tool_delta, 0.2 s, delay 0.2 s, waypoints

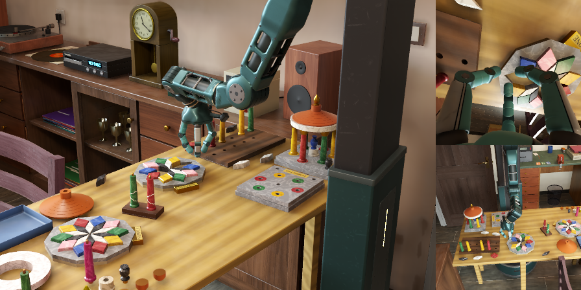R -63 710 1758, -1 100 0, -83 -1 -56, 28, tips 0 -23 152, 19 11 152, -20 11 152. Base. Camera 1615, 0 37 93, 100 0 0

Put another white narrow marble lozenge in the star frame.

R533399499501500512502t500500500i502500501m499501500 B500500500
